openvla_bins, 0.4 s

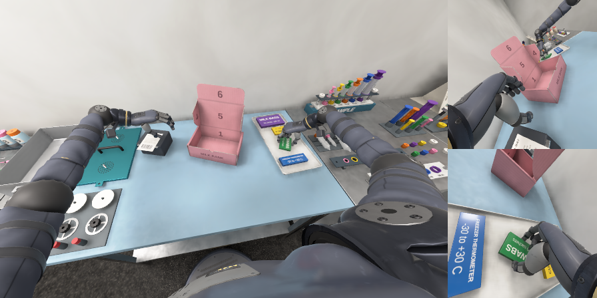R 325 -35 783, 0 64 77, -95 -25 21, 34, tips 15 13 124, 15 80 125, 6 44 68, -10 40 61, -21 40 55. L -256 -77 656, 44 47 77, -81 58 11, 53, tips 15 -13 124, 21 -81 125, 4 -81 125, -12 -81 121, -28 -83 109. Base. Head -19 50. Camera 1453, 0 -65 -76

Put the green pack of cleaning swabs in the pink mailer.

123 104 95 128 130 131 51 128 128 128 128 128 128 128 128 126 128 129 126 127 128 126 128 128 128 128 128 128 139 128 128 128 128 128 128 128 128 128 128 128 128 128 128 128 128 128 128 128 128
